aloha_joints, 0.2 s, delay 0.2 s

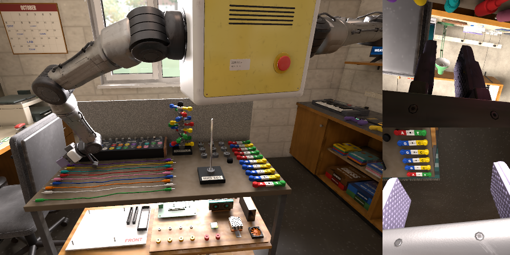R joints 122 84 -109 125 99 -98 40, 366 -420 471, 0 0 -100, 0 -100 0, 94. L joints 59 57 -122 72 24 -70 -31, 409 649 64, 14 86 -50, -99 17 1, 24. Torso joints 509. Camera -514 268 528, 91 -23 -36, -25 -97 -1
[1.024, 0.990, -2.132, 1.263, 0.412, -1.227, -0.543, 0.25, 2.123, 1.474, -1.908, 2.175, 1.734, -1.717, 0.703, 1.00, 0.509]

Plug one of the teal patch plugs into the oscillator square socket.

[1.003, 0.968, -2.127, 1.227, 0.417, -1.208, -0.532, 0.25, 2.123, 1.474, -1.908, 2.174, 1.734, -1.717, 0.702, 1.00, 0.508]
